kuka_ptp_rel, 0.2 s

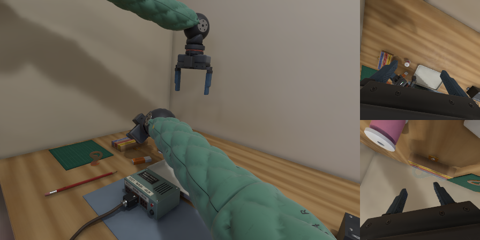R joints 55 24 -68 85 -99 24 -63, 914 126 984, 41 84 -35, -80 16 -58, 68. L joints 103 2 -126 44 126 -76 34, 1041 -24 1137, 0 0 -100, 0 -100 0, 110. Torso joints 802. Camera 434 -336 1207, 83 48 -27, 52 -85 6

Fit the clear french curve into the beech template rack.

R: PTP_REL {A1 0.75, A2 1.66, A3 0.44, A4 2.23, A5 -0.58, A6 1.00, A7 1.95}
R: GRIP(69.9)
